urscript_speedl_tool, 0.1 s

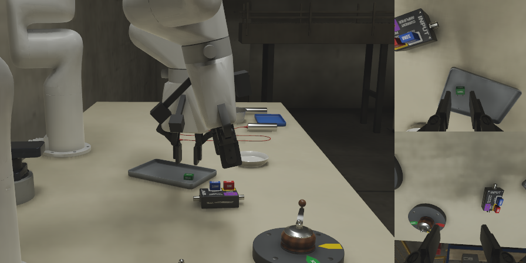R 48 213 764, 20 98 2, -9 0 100, 67. L -21 282 981, 0 100 0, -98 0 20, 31. Camera 349, 0 23 97, 100 0 0

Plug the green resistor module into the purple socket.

speedl(in_tool([0.000, 0.000, 0.000, 0.00, 0.00, 0.00]), a=5) # right
rq_move(63) # right
speedl(in_tool([-0.004, -0.005, 0.052, 0.00, 0.00, 0.00]), a=5) # left
rq_move(165) # left
